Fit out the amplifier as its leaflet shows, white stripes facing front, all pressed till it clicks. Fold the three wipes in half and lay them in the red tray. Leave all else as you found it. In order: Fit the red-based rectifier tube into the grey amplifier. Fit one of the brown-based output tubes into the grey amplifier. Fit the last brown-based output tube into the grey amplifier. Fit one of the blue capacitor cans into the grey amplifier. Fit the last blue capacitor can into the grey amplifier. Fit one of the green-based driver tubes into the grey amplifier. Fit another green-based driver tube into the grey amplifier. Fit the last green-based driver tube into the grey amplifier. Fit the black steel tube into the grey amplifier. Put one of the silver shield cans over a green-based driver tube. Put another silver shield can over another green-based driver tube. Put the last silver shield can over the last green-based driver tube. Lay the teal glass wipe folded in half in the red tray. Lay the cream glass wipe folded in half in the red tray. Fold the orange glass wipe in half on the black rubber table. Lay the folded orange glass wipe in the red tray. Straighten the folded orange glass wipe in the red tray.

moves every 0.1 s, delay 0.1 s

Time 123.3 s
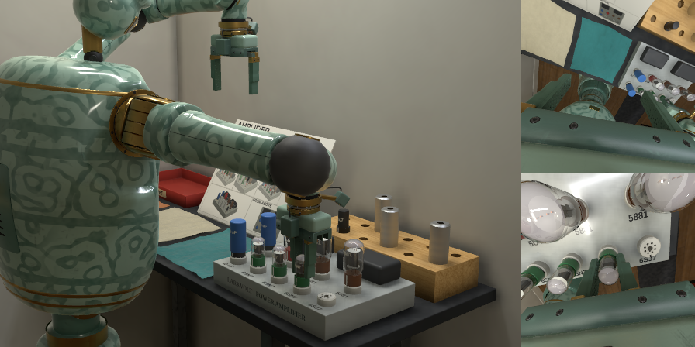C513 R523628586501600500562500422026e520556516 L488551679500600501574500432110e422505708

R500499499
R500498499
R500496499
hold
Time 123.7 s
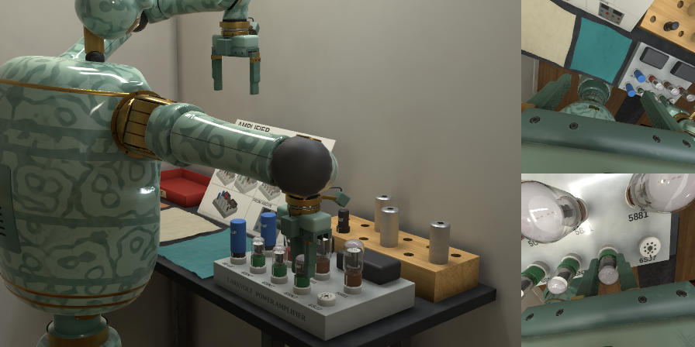C513 R523628586500600500562500422026e520556516 L488550679500600501574501432110e422505708

hold
hold
R500496499500500500516
hold
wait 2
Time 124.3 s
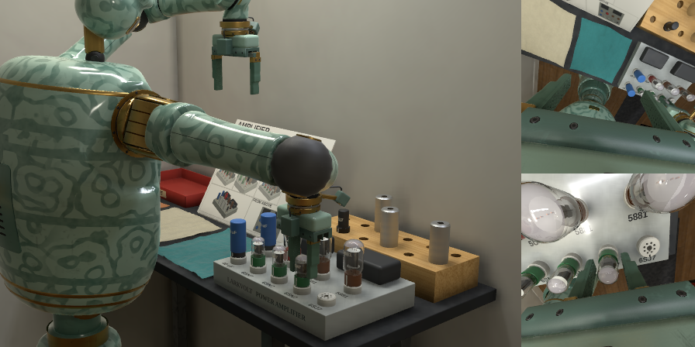C513 R524627586500600500562500422042e519556516 L488550679500600501574501432110e422505708

hold
R500500500
hold
hold
R500492500
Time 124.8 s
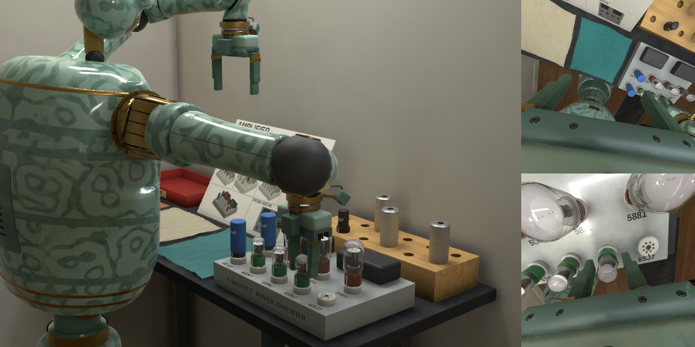C513 R524627586500600500562500422042e519556516 L488550678500600501574501432110e422505708

R500482500
R499471499
R499463500
R499459502
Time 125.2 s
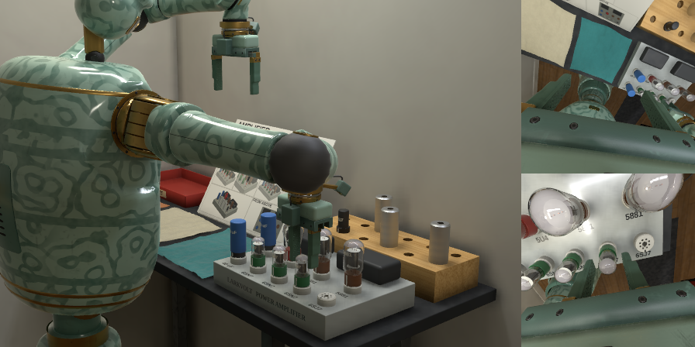C513 R524620586500600500562500422042e519555515 L488550679500600501574501432110e422505708

R501460506
R504471518e515493518
R508484530
R512493540
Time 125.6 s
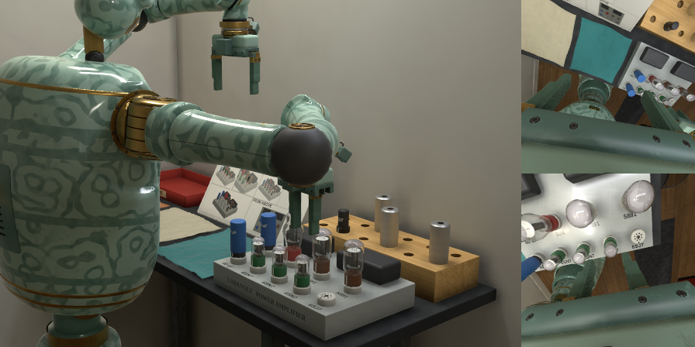C513 R524605589500600500562500422042e521552517 L488550678500600501574501432110e422505708

R513498544
R513499546
R513499546
R513499546
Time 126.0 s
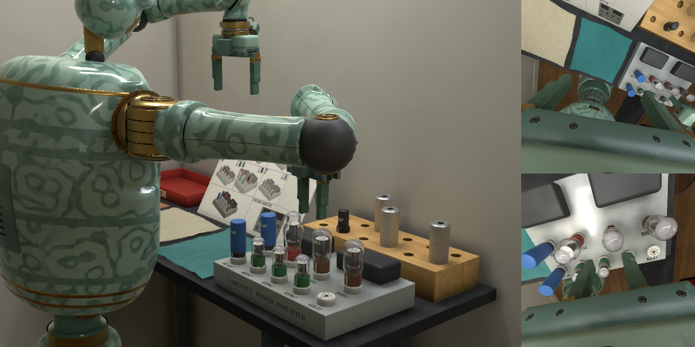C513 R530604607500600500562500422042e531551535 L488550679500600501574501432110e422505708

R513499546
R513500546
R513500545
R514501545
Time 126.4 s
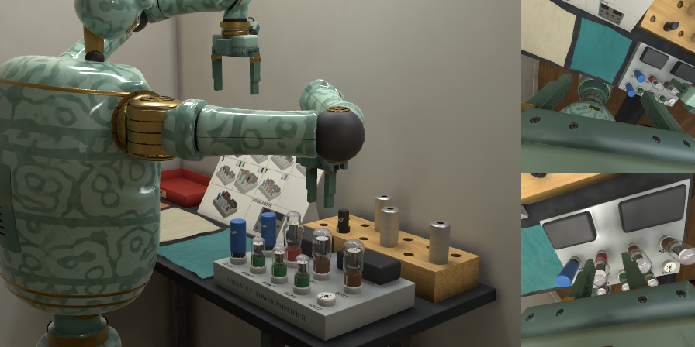C513 R535604626500600500562500422042e536551554 L488550679500600501574501432110e422505708

R515503545
R516508543
R517511542
R518514542
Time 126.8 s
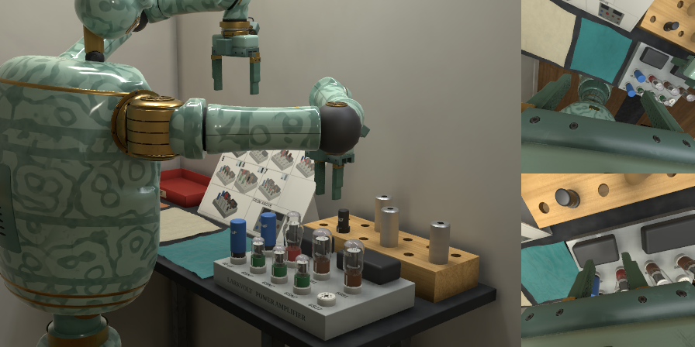C513 R542606647499600499562500422042e536553578 L488550679500600501574501432110e422505708

R518514541
R517514539
R516513535
R513514525
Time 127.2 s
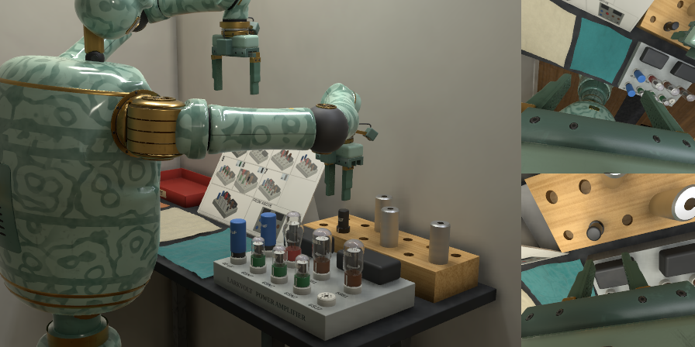C513 R548611661499600499562500422042e532556592 L488550679500600501574501432110e422505708

R510514514
R506510505
hold
hold
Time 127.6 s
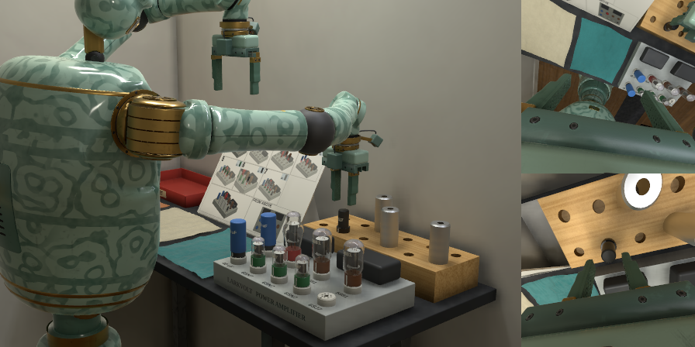C513 R552616669499600500562500422042e528559601 L488551679500600501574501432110e422505708

hold
R500508499
R501516499
R501523499
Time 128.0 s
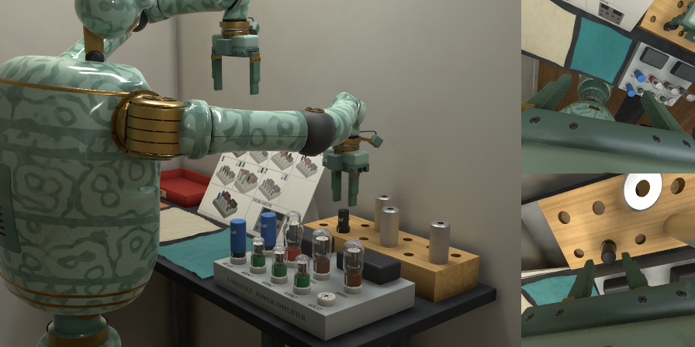C513 R552617669500600500562500422042e528559601 L488550679500600501574501432110e422505708

R500525500
R499521500
R499514500
R500506499
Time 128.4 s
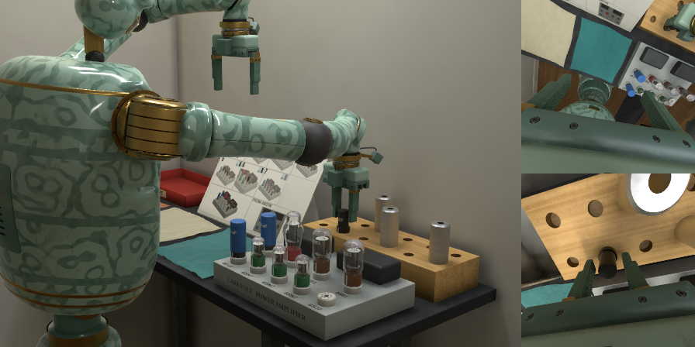C513 R552627669500600500562500422042e526565602 L488551679500600501574501432110e422505708

hold
R500499500
hold
R499499500500500500492
hold
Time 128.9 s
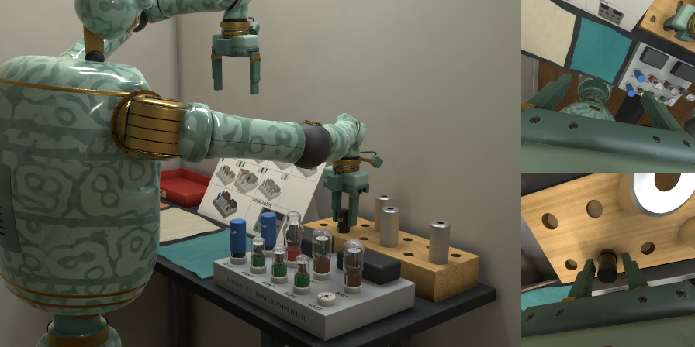C513 R552629669500600500562500422042e526566602 L488550679500600501574501432110e422505708

R500499500500500500492
hold
R500500500500500500492
hold
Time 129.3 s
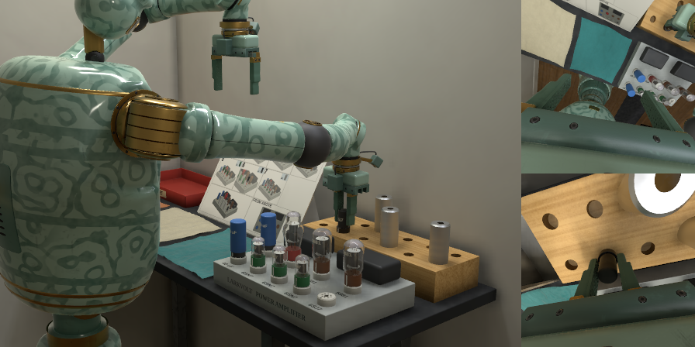C513 R552629669500600500562500422029e526565602 L488550679500600501574501432110e422505708

R499500499500500500492
hold
R499499499500500500492
hold
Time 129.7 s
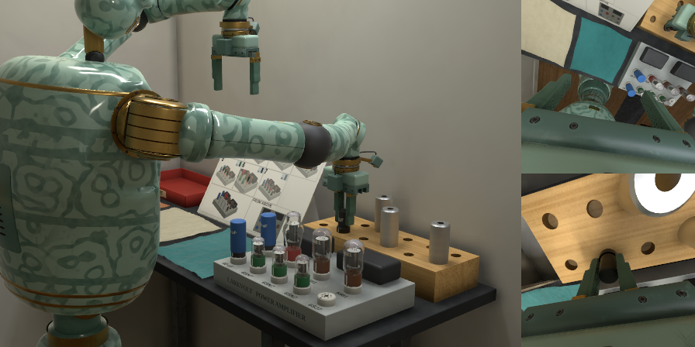C513 R552629669500600500562500422025e526566602 L488550679500600501574501432110e422505708

R500499500
hold
hold
R499493500
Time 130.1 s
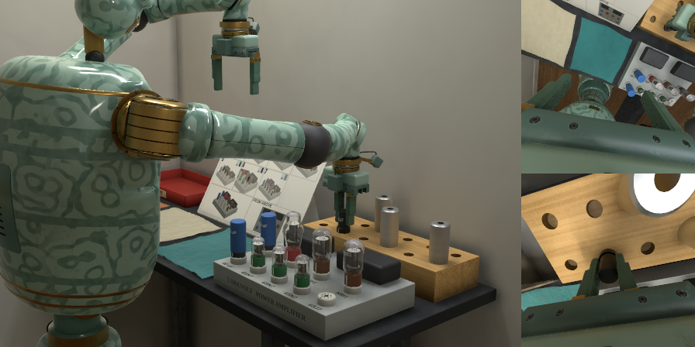C513 R552629669500600500562500422025e526566602 L488550679500600501574501432110e422505708

R499487500
R500479498
R499474495
R496470487
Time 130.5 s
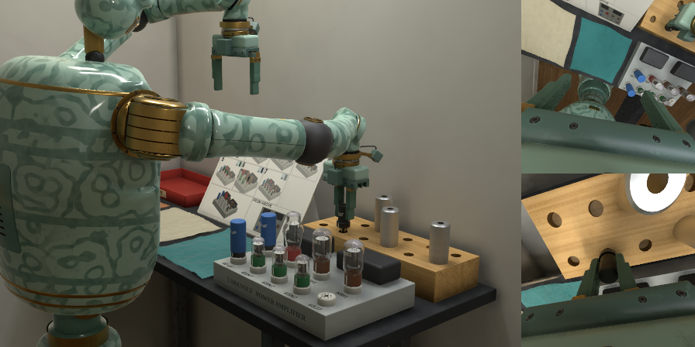C513 R552624669500600500562500422025e527563601 L488550679500600501574501432110e422505708

R494470476
R492472468
R491474463
R490474461
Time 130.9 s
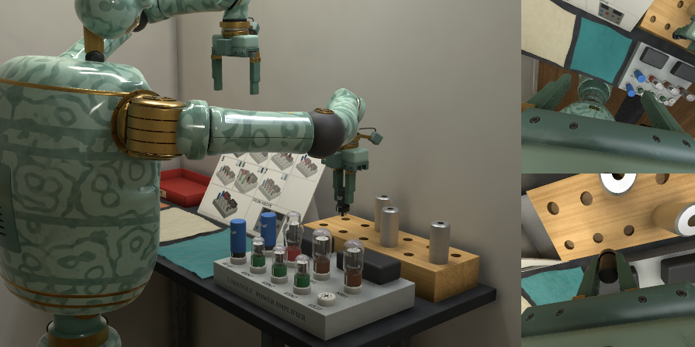C513 R550611658501600501562500422025e534556586 L488550678500600501574501432110e422505708

R490475461
R491476461
R492478459
R493486457
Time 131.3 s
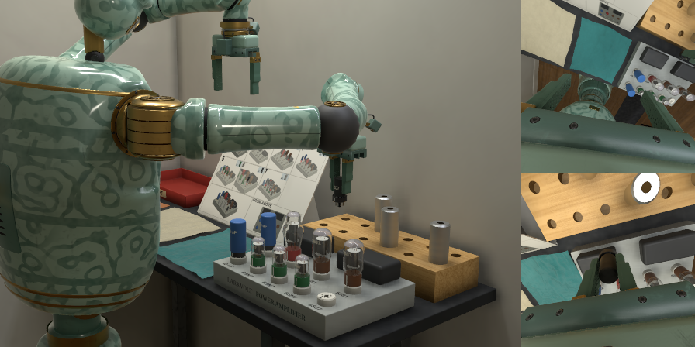C513 R547600642501600501562500422025e537550569 L488550679500600501574500432110e422505708

R494493455
R495497454
R496499454
R496500452
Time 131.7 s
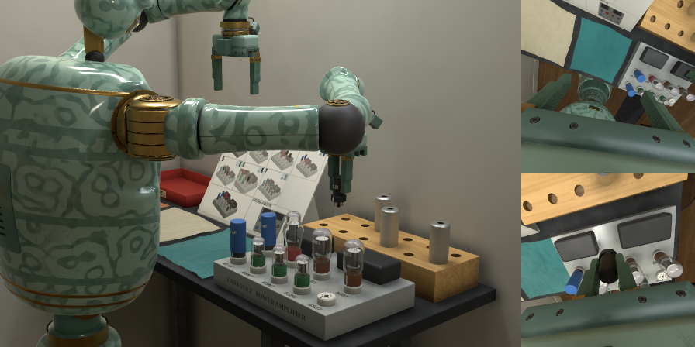C513 R545597626501600501562500422025e536549555 L488551679500600501574501432110e422505708

R496500453
R497500453
R497500453
R496500452
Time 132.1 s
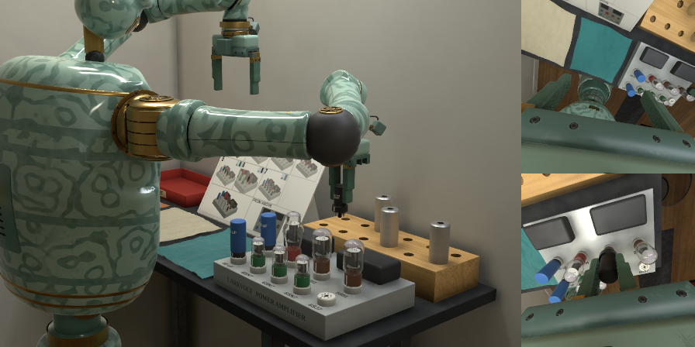C513 R544597604500600500562500422025e530550532 L488550679500600501574501432110e422505708

R496500452
R497501453
R497504456
R496513466
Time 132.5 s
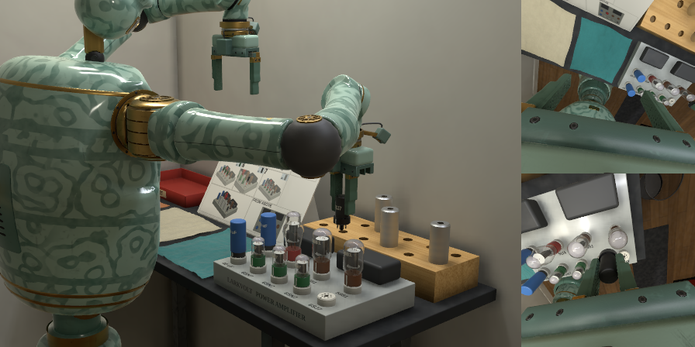C513 R543598585500600500562500422025e519550515 L488550678500600501574501432110e422505708

R495523476
R496529487
R496529494
R497523497
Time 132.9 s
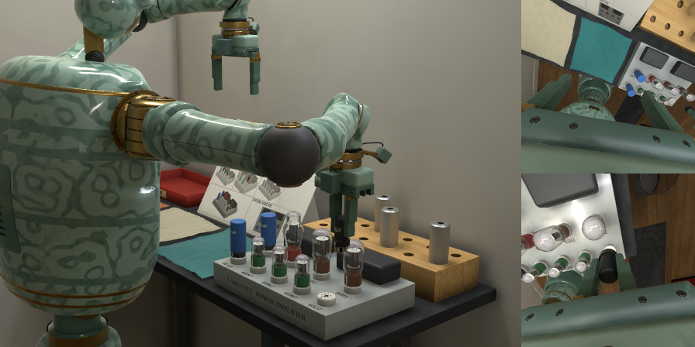C513 R541607576500600500562500422025e514551510 L488550678500600501574501432110e422505708

R498516498
R498508499
R499503500
hold
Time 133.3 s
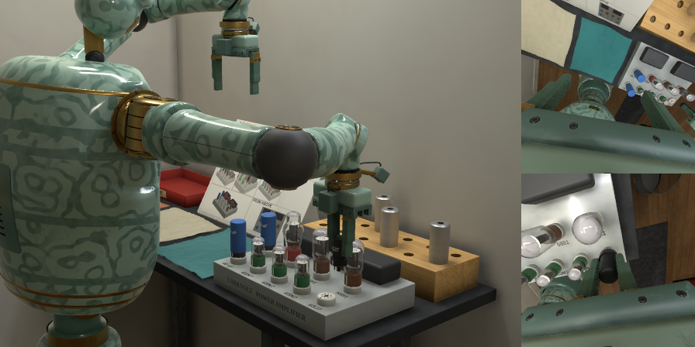C513 R540613576500600500562500422025e514551509 L488550678500600501574501432110e422505708

hold
R498501499500501500500
R495503498
R492506496500502500500
R491509495
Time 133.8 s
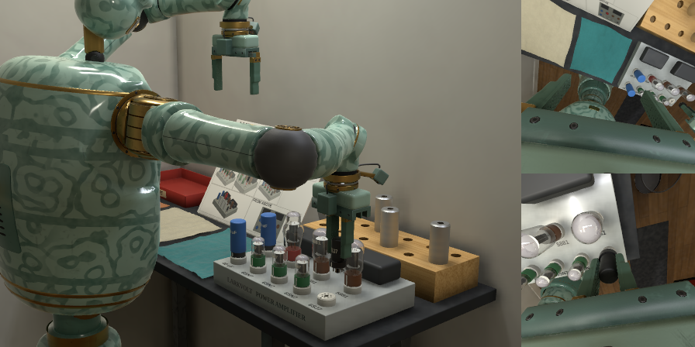C513 R539614575500600500561500421025e513551508 L488550678500600501574501432110e422505708

R490511495500502500500
R490513495500502500500
R493515496
R495516497
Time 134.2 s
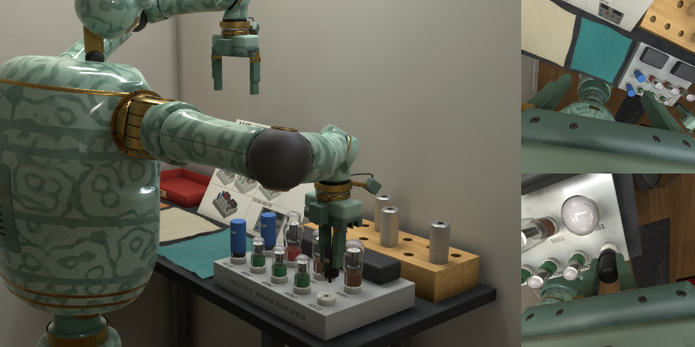C513 R536619573500600500559500419025e511551507 L488550678500600501574501432110e422505708

R498514499
R499512500
R500509500
R499506500
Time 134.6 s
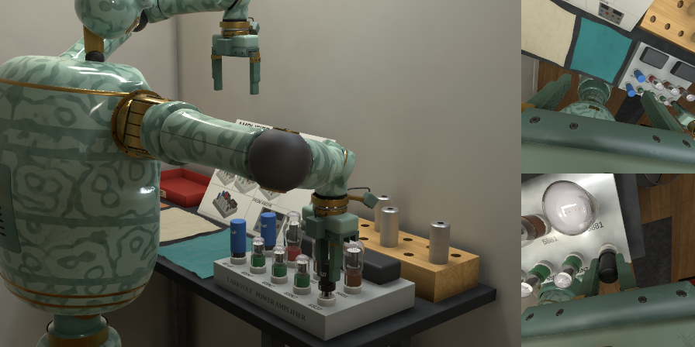C513 R535626573500600500559500419025e512552507 L488550678500600501574501432110e422505708

R500503500
hold
hold
hold
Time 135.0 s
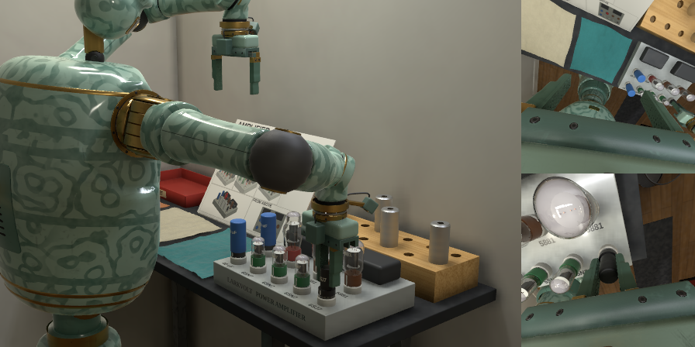C513 R535627573500600500559500419025e512552507 L488550679500600501574501432110e422505708

R499501500
R499503500
R499504499
R500504499
R500507499
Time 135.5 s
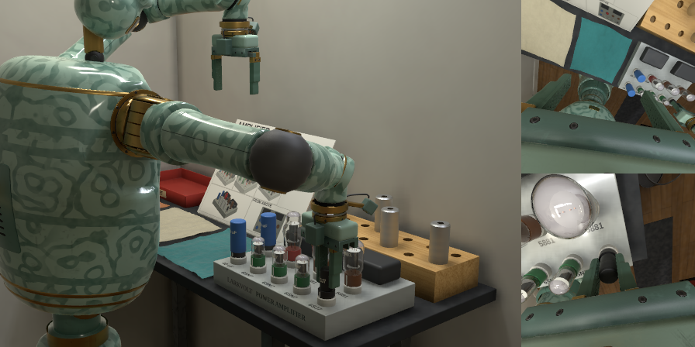C513 R534627573500600500559500419025e512552507 L488550679500600501574500432110e422505708

R500508499
R500510499
R500512499
R500514499
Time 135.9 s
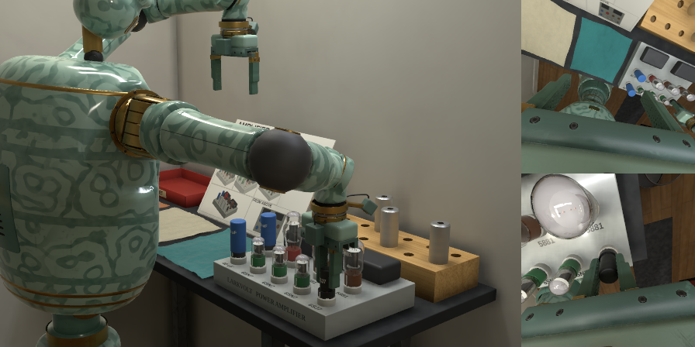C513 R535628573500600500559500419025e512552508 L488550679500600501574500432110e422505708

R500515499
hold
hold
hold
